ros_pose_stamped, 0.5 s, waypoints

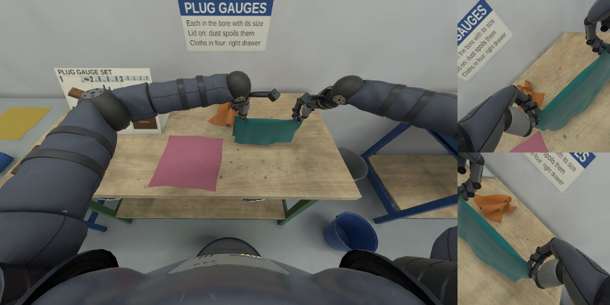R 596 -282 1063, 0 0 -100, 98 18 0, 0, tips 16 42 122, 23 57 125, 5 56 124, -10 43 56, -22 42 51. L 594 -54 1074, 0 0 -100, -99 17 0, 0, tips 16 -43 122, 23 -56 125, 4 -55 124, -10 -43 56, -22 -42 51. Base. Head 0 54. Camera 123 0 1493, 58 0 -81, 0 -100 0
right_pose: {position: {x: 0.5962, y: -0.2816, z: 1.0627}, orientation: {x: -0.639, y: -0.769, z: -0.002, w: 0.000}}
right_gripper: {position: 0.0000}
right_thumb: {thumb_x: 0.0161, thumb_y: 0.0425, thumb_z: 0.1224}
right_index: {index_x: 0.0227, index_y: 0.0567, index_z: 0.1249}
right_middle: {middle_x: 0.0050, middle_y: 0.0564, middle_z: 0.1239}
right_ring: {ring_x: -0.0100, ring_y: 0.0427, ring_z: 0.0559}
right_little: {little_x: -0.0219, little_y: 0.0421, little_z: 0.0509}
left_pose: {position: {x: 0.5936, y: -0.0541, z: 1.0745}, orientation: {x: 0.644, y: -0.765, z: 0.000, w: 0.001}}
left_gripper: {position: 0.0000}
left_thumb: {thumb_x: 0.0156, thumb_y: -0.0435, thumb_z: 0.1217}
left_index: {index_x: 0.0232, index_y: -0.0561, index_z: 0.1251}
left_middle: {middle_x: 0.0042, middle_y: -0.0545, middle_z: 0.1238}
left_ring: {ring_x: -0.0099, ring_y: -0.0432, ring_z: 0.0557}
left_little: {little_x: -0.0218, little_y: -0.0421, little_z: 0.0513}
base: {forward: 0.0000, left: 0.0000, turn_left: 0.000}
head: {pan: 0.002, tilt: 0.949}

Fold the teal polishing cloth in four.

right_pose: {position: {x: 0.5961, y: -0.2819, z: 1.0624}, orientation: {x: -0.639, y: -0.769, z: -0.002, w: 0.000}}
right_thumb: {thumb_x: 0.0189, thumb_y: 0.0653, thumb_z: 0.1113}
right_index: {index_x: 0.0207, index_y: 0.0437, index_z: 0.1196}
right_middle: {middle_x: 0.0050, middle_y: 0.0454, middle_z: 0.1181}
right_ring: {ring_x: -0.0101, ring_y: 0.0430, ring_z: 0.0556}
right_little: {little_x: -0.0214, little_y: 0.0419, little_z: 0.0514}
left_pose: {position: {x: 0.5936, y: -0.0538, z: 1.0742}, orientation: {x: 0.644, y: -0.765, z: 0.000, w: 0.001}}
left_thumb: {thumb_x: 0.0183, thumb_y: -0.0644, thumb_z: 0.1115}
left_index: {index_x: 0.0210, index_y: -0.0427, index_z: 0.1197}
left_middle: {middle_x: 0.0048, middle_y: -0.0434, middle_z: 0.1179}
left_ring: {ring_x: -0.0100, ring_y: -0.0435, ring_z: 0.0555}
left_little: {little_x: -0.0214, little_y: -0.0421, little_z: 0.0513}
base: {forward: 0.0002, left: 0.0000, turn_left: 0.000}
